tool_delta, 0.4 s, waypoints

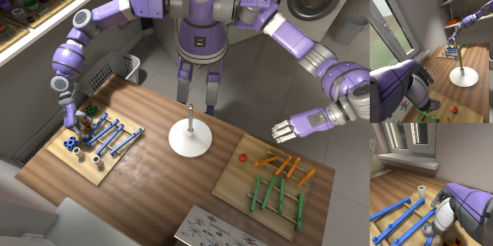R -439 831 463, 53 84 -13, -23 0 -97, 31, tips 15 15 124, 15 79 125, 6 43 74, -10 40 66. L 311 598 330, -18 97 19, 94 11 34, 45, tips 15 -17 124, 21 -77 125, 4 -77 125, -12 -78 122. Base. Camera 918, -1 86 51, 100 1 0

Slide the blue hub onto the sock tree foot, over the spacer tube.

R376523438469499548501t500499500i500500500m500500500r500500500 L500500500500500500501t500500500i500500500m500500500r500500500 B500500500
